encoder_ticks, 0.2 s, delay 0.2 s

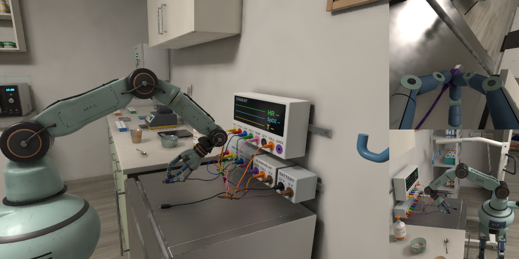R joints 89 60 73 17 94 -113, 30 -447 53, 20 70 -68, 92 10 37, 6, tips 0 -13 145, 5 3 142, -11 8 145. Torso joints 281. Base. Camera -850 -195 483, 90 -36 -24, -37 -93 0
3061,2729,2876,2246,3118,762,6,0,-13,145,5,3,142,-11,8,145,281,0,0,2048

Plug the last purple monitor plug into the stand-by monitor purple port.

3082,2658,2929,2259,3081,861,0,0,-6,142,4,3,141,-5,-2,141,281,0,0,2048
